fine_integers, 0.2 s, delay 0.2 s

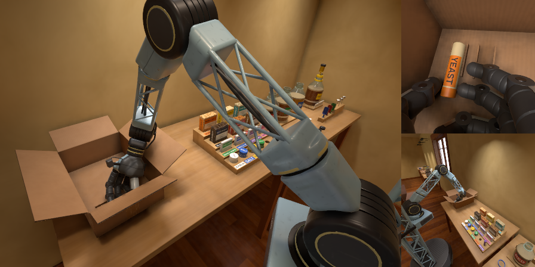R 688 -35 17, 1 61 -79, 94 -27 -20, 26, tips 0 -55 176, 30 6 175, 0 -6 165, -30 -25 119. Base. Camera 231 338 667, 32 -78 -54, -91 -40 5
68805,-3497,1691,-20998,-14675,-5068,2571,0,-5491,17575,3034,607,17509,0,-590,16523,-3034,-2512,11886,0,0,0

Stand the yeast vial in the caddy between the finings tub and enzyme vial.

68692,-3487,1937,-21039,-14676,-4994,2582,0,-5436,17604,3034,789,17651,0,-547,16537,-3034,-2499,11885,-5,0,3
